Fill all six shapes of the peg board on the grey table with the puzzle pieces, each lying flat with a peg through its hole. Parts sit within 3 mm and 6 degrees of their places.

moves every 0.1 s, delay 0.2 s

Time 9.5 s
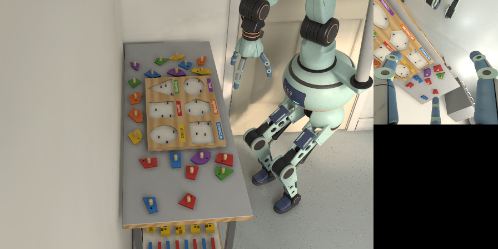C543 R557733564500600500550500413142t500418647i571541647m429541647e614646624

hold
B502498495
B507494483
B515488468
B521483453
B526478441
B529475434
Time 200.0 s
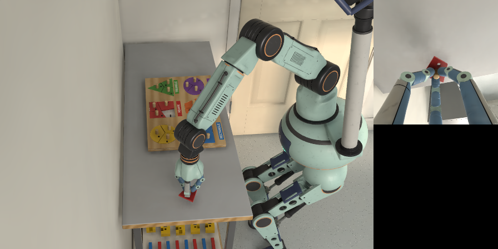C543 R506790482500600499576500435008t500489647i511507646m490506647e558674527

R489495553500533499500
R487498560501538500500
R487500564501540500500
R487500565500540500500
R487500563500539500500
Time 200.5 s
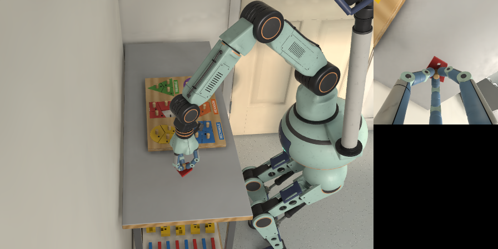C543 R501788511500600499523499403008t500489647i511507646m490506647e558667542

R487500563501540500500
R487500563501540500500
R487500564501540500500
R487500563501539500500
R487500565500540500500
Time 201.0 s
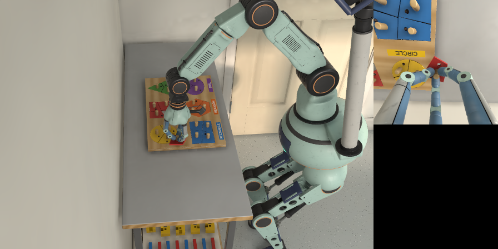C543 R494788546499600499450499413008t500489647i511507646m490506647e557664556

R487500564500539500500
R487500562501538500500
R489502555501535500500
R491504545501528500500
R493508532501520500500
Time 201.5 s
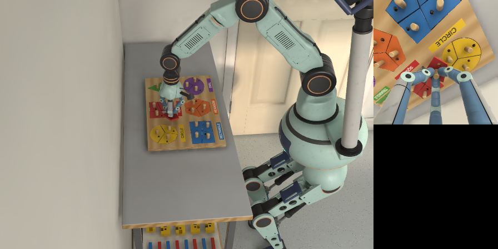C543 R488788582500600499403499474008t500489647i511507646m490506647e553668570

R496513520501512500500
R498512509500506500500
R500509502
R500504500
hold
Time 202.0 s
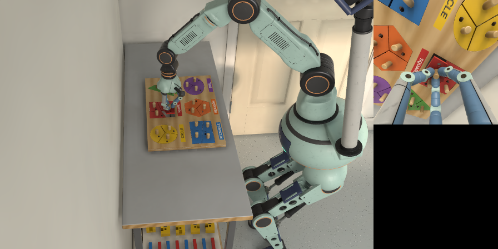C543 R487793590500600499400500491008t500489647i511507646m490506647e549672575

Ri494496497
hold
R500500499
R500502499501498500500
R500503500501497500500
R500505500
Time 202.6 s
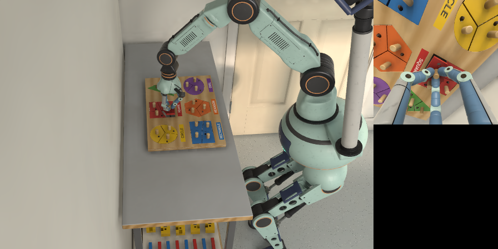C543 R487794590500600500400500490008t500489647i512507646m490506647e549672575

R500506500
R500506500
R500505500
R500504500
R500504500
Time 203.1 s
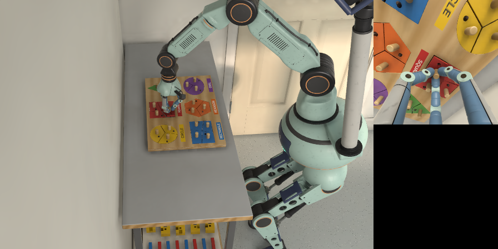C543 R487797590500600501401500488008t500489647i512507646m490506647e548674575

R500504500
R500503500
R500502500
hold
hold
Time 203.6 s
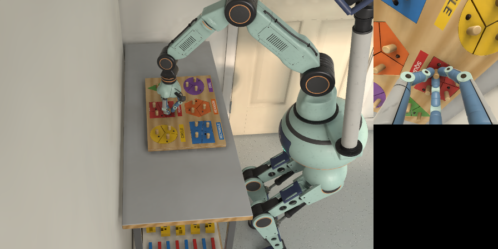C543 R487798590500600501401500488008t500489647i512507646m490506647e547675575

Rt500503498i497498498m504498498
Rt500499500i499500500m501500500
Rt500498500i502501500m498501500
Rt500496500i504502500m496502500
Rt500496500i504502500m496502500
Rt500496500
Ri501500500m498501500
hold
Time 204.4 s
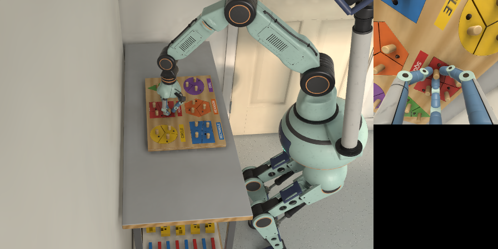C543 R487799590500600501401500488019t500483647i516509647m485508647e547675575

R500497500
R500493500
R500487500t500488500i509506500m490506500
R500481500i510506500m489506500
R503478499
R508479498
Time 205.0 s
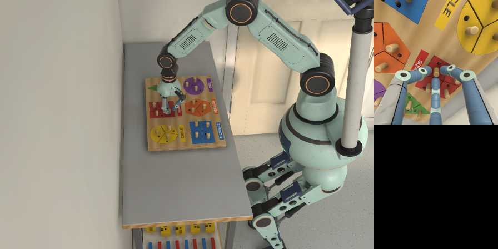C543 R487795590500600501401500488030t500476647i520511646m480511647e550672575

R517479497t500499500
R529476495500500499500
R540471492
R549465490
R550465491499500499500
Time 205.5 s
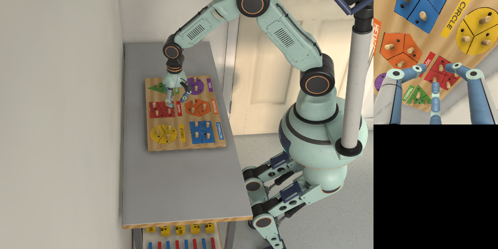C543 R499780587500600501401500488044t500470647i526515647m474515647e563659572

R544470492
R534477494
R522485496
R512492498
R504497499
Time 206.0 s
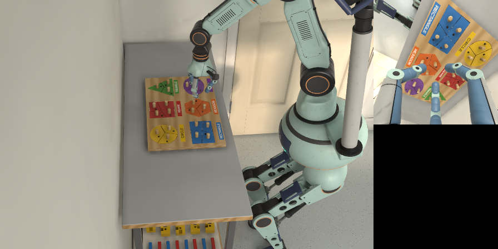C543 R519766583500600500401500488044t500470647i526515647m474515647e584647567

hold
hold
hold
hold
hold
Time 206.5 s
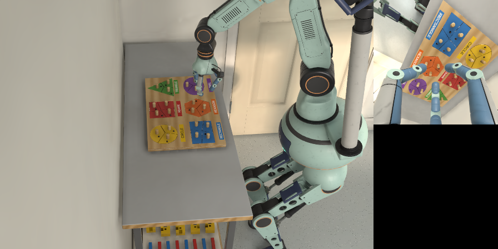C543 R521765583501600500401501488044t500470647i526515647m474515647e585646567

hold
hold
hold
hold
hold
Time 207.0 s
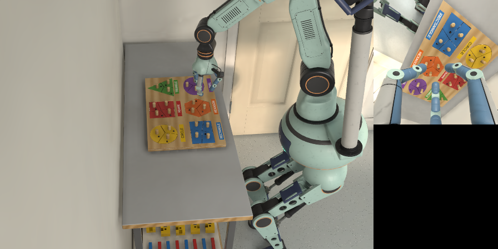C543 R521765583501600500401501488044t500470647i526515647m474515647e585646567

hold
hold
hold
hold
hold
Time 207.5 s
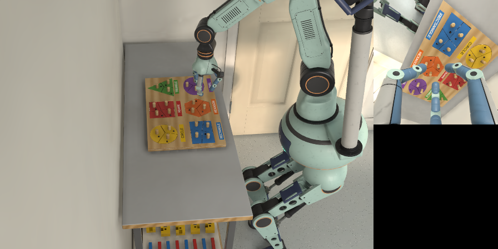C543 R521765583501600500401501488044t500470647i526515647m474515647e585646567

done
